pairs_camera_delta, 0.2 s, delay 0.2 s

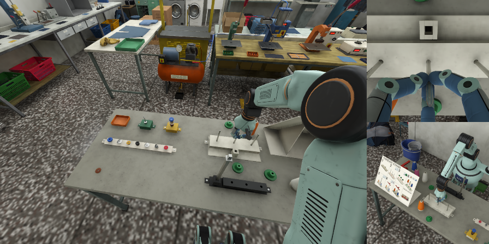R 287 73 711, 0 65 76, -78 -47 41, 2, tips 0 -7 145, 9 5 145, -8 5 146. Base. Camera 1483, 0 -65 -76

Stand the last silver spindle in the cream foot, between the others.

position x=+0 y=+8 z=+9 grip=+3 thumb thumb_x=+0 thumb_y=+14 thumb_z=-8 index index_x=-20 index_y=-10 index_z=-14 middle middle_x=+20 middle_y=-10 middle_z=-14 | base forward=+0 left=+0 turn_left=+0.0
